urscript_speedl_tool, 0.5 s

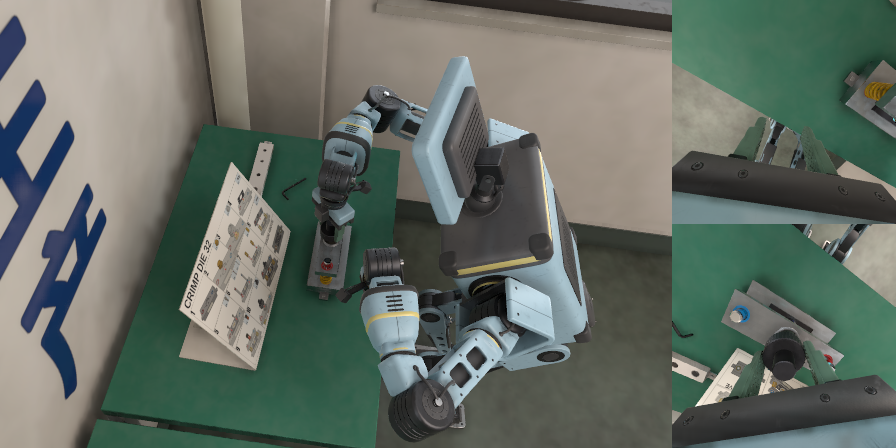R 64 1260 894, 0 100 0, 61 0 -79, 53. L 163 1282 673, 0 100 -1, -20 1 98, 49. Base. Camera 2260, 5 81 58, 100 -6 0

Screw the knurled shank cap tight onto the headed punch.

speedl(in_tool([0.005, 0.009, 0.043, -0.02, -0.02, 0.00]), a=5) # right
rq_move(155) # right
speedl(in_tool([0.000, 0.000, 0.000, 0.00, 0.00, 0.00]), a=5) # left
rq_move(141) # left
set_base([0.000, 0.000, 0.000])
